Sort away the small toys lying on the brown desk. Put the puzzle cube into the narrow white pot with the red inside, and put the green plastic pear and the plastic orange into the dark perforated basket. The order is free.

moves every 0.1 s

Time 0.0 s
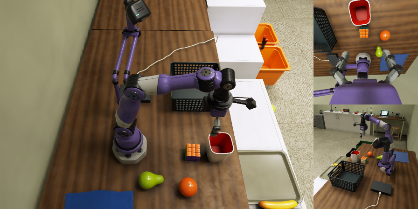C555 R546659344500600500498500400082

hold
R499508501
R498520501
R496532502
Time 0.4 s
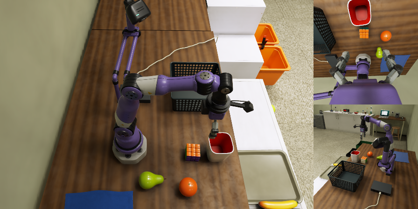C555 R546665345500600500498500400082

R494541503500501500500
R494546503500502500500
R494547503500503500500
R493547503
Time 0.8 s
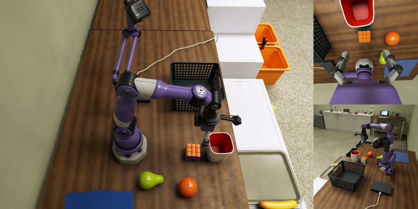C555 R543686346500600500494500400082

R494547503500502500500
R495544503500502500500
R495538502500502500500
R496528501
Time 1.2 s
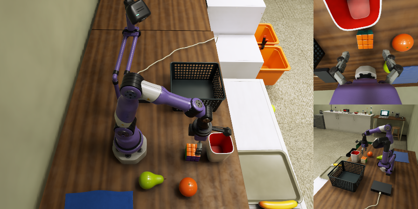C555 R541704347500600500492500400082

R498520501
R499512501
hold
hold
hold
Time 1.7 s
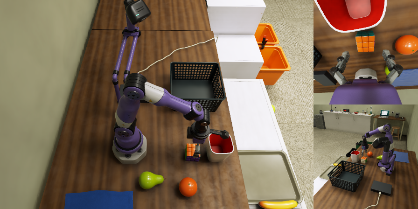C555 R540708347500600500492500400082

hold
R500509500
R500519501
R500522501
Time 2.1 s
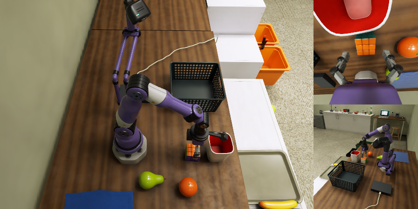C555 R540714348500600500492500400082

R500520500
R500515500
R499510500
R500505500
